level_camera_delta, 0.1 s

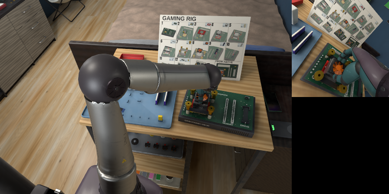R 175 654 596, 0 100 0, 33 0 94, 45, tips 16 15 124, 24 75 125, 6 75 125, -10 43 56, -22 42 51. Base. Camera 774, -6 73 68, 100 8 0

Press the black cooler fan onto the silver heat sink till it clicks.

R500498500500500500506t500496499i500504500m500504500r499500500l501499501 B500500500
